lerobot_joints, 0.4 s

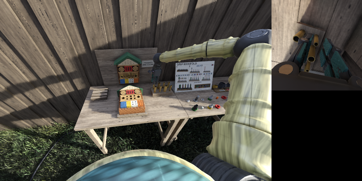R joints 126 47 36 95 -67 -65 -50, 782 -394 133, 1 0 -100, 99 -15 1, 30. Torso joints 664. Base. Camera 131 -23 669, 72 -20 -67, -27 -96 0
{"j1.pos": 126.2, "j2.pos": 47.5, "j3.pos": 36.4, "j4.pos": 95.0, "j5.pos": -66.8, "j6.pos": -64.7, "j7.pos": -50.5, "grip.pos": 26, "t1.pos": 663.6, "forward.pos": 0.0, "left.pos": 0.0, "turn_left.pos": 0.0}

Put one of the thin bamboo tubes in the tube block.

{"j1.pos": 124.9, "j2.pos": 47.2, "j3.pos": 35.8, "j4.pos": 95.0, "j5.pos": -67.4, "j6.pos": -62.7, "j7.pos": -50.2, "grip.pos": 26, "t1.pos": 663.6, "forward.pos": 0.1, "left.pos": 0.0, "turn_left.pos": 0.0}
